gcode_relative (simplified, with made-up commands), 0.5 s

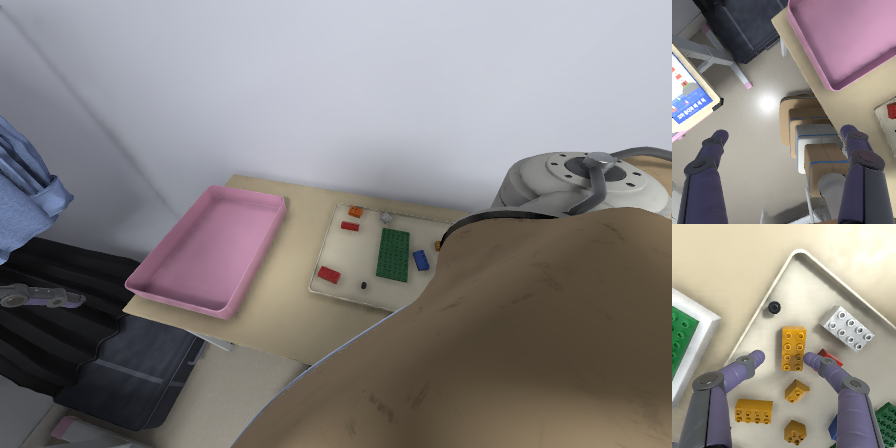R -62 -543 796, 0 0 -100, 44 90 0, 44, tips 0 -30 146, 0 30 147. L 400 194 1090, 0 0 -100, 0 -100 0, 126, tips 0 75 146, 0 -74 147. Base. Head -45 51. Camera 71 -56 1388, 44 -44 -78, -71 -71 0

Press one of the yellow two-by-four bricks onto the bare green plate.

T1 G91 G1 X-2.0 Y0.2 Z0.3 A0.1 B0.0 C-0.5 S44.6
